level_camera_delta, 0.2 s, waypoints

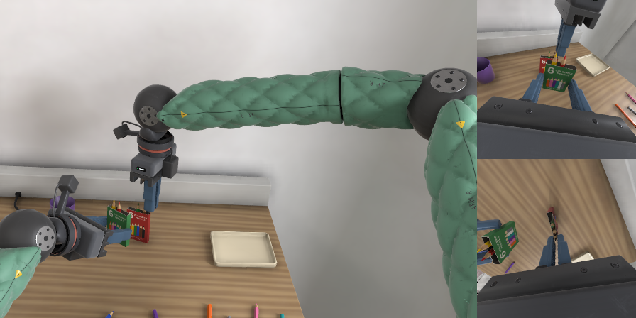R -102 601 933, 0 100 0, 30 0 95, 7. L -160 606 842, 49 39 78, 85 0 -53, 48. Camera 697, 6 46 89, 99 -13 0

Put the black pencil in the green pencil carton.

R500475499500500500501 L500500500500500500497
